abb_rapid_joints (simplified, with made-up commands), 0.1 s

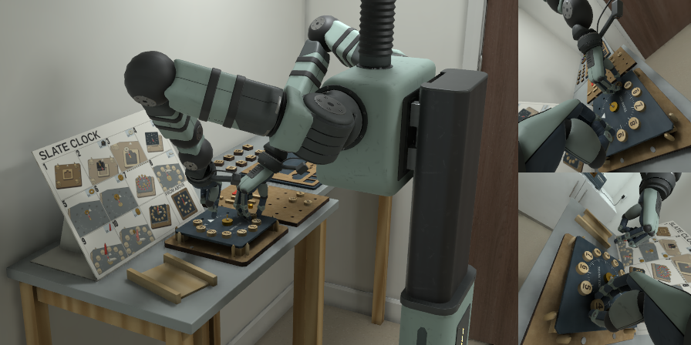R joints 110 35 33 131 8 27 -76, 371 -84 51, 0 0 -100, 58 81 0, 15, tips 13 25 104, 21 52 105, 5 53 105, -9 36 49. L joints 115 33 41 125 13 8 -81, 395 54 96, 1 0 -100, -34 94 -1, 0, tips 18 -37 67, 15 -39 104, 5 -36 62, -8 -34 55. Torso joints 770. Base. Camera -424 1337 741, 45 -83 -34, -88 -48 0
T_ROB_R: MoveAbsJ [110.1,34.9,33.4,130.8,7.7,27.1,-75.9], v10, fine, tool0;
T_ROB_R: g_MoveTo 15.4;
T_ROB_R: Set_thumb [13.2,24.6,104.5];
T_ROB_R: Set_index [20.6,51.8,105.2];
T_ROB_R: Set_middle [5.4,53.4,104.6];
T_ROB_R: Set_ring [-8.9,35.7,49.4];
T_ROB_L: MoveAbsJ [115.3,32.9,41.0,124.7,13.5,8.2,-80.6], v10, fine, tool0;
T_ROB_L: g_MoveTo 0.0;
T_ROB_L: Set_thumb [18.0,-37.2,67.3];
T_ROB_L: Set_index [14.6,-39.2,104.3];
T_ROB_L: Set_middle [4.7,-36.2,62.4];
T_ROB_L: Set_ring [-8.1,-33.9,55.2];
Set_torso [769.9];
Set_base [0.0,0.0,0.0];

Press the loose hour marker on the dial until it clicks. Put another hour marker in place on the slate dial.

T_ROB_R: g_MoveTo 0.8;
T_ROB_R: Set_thumb [14.0,31.5,103.0];
T_ROB_R: Set_index [19.9,48.2,104.2];
T_ROB_R: Set_middle [5.3,50.5,103.7];
T_ROB_R: Set_ring [-8.8,35.5,49.5];
T_ROB_L: Set_thumb [18.0,-37.3,67.3];
T_ROB_L: Set_index [14.1,-40.1,105.0];
T_ROB_L: Set_ring [-8.2,-33.5,55.6];
Set_base [-0.1,0.1,0.0];
